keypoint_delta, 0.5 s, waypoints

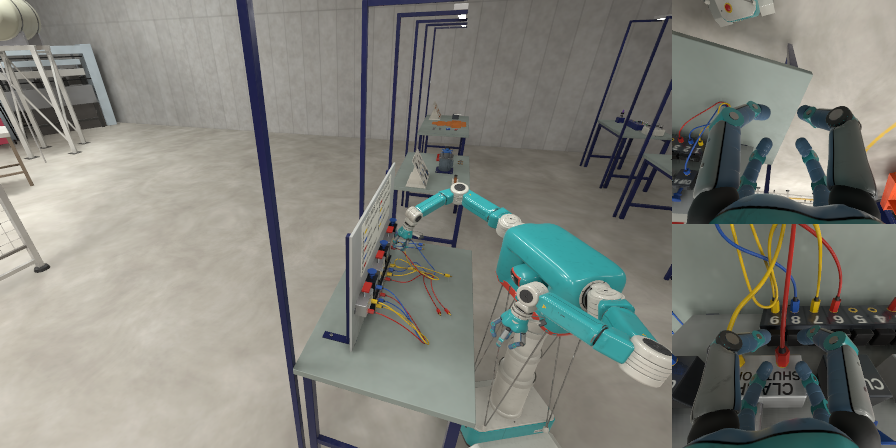R 332 1005 1559, -28 96 10, -87 -21 -44, 43, tips 0 -28 123, 28 0 123, 0 28 123, -28 0 123. L 556 911 802, -20 98 2, 65 15 -75, 44, tips 0 28 123, 29 0 123, 0 -29 123, -29 0 123. Base. Camera 1230, -1 48 88, 100 2 0

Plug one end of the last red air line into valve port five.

R544497444489502496507501455t500500500i500500500m500500500r499500500 L500500500503501496497499503t500500500i500500500m500500500r500500500 B500500500
